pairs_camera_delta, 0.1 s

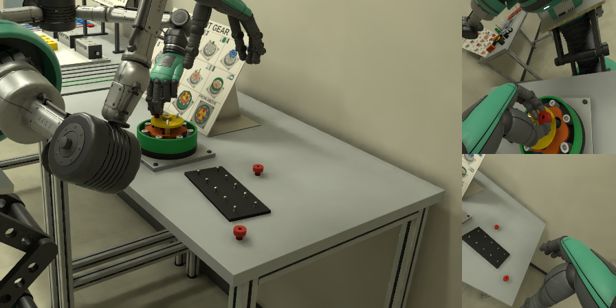R -22 -160 970, -7 91 41, 80 -20 57, 96, tips 15 -12 123, 21 106 124, 4 106 125, -13 107 122, -28 104 102. L -180 -115 1450, -6 91 40, 30 -37 88, 15, tips 19 -31 124, 22 -65 126, 5 -58 124, -10 -43 56, -22 -41 51. Base. Camera 1469, 7 -91 -41

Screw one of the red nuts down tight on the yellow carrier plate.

R: position x=-2 y=-1 z=-1 rotation rx=+0.0 ry=+0.0 rz=-0.1 | L: position x=-3 y=-1 z=-1 rotation rx=-0.4 ry=+13.0 rz=+6.4 grip=-15 thumb thumb_x=-3 thumb_y=-33 thumb_z=-15 index index_x=-2 index_y=+22 index_z=-8 middle middle_x=+1 middle_y=+9 middle_z=-5 ring ring_x=+0 ring_y=+1 ring_z=+0 little little_x=+0 little_y=+0 little_z=+0 | base forward=+0 left=+0 turn_left=+0.0
